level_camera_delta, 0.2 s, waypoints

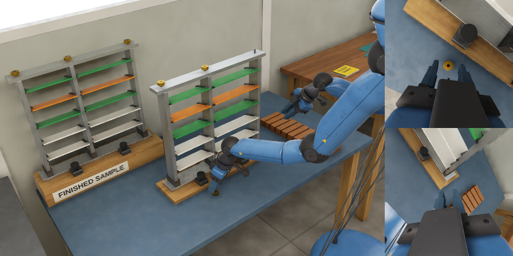R 338 856 1460, -53 79 32, -16 -46 87, 20. L 16 1023 1218, -29 94 17, 52 0 86, 50. Base. Camera 1074, -4 52 85, 100 7 0

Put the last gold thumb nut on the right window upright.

R511516501494501500500 L500508499501500500500 B500500500
